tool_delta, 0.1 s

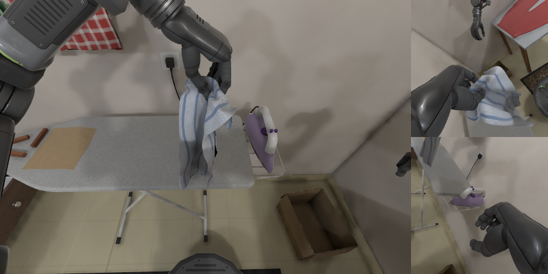R 496 398 212, -17 96 21, -61 -27 74, 29, tips 15 25 125, 21 69 125, 4 69 125, -12 69 122, -28 71 109. L 2 206 289, -1 100 0, -100 -1 0, 0, tips 20 -52 120, 22 -65 125, 5 -41 121, -12 -51 122, -28 -53 109. Base. Head 0 49. Camera 1478, 0 75 66, 100 0 0

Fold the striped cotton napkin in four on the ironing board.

R502501500500500500501t500500500i500500500m500500500r500500500l500500500 L500502500t500475484i498520492m501503498r500500500 B500500500 E501500
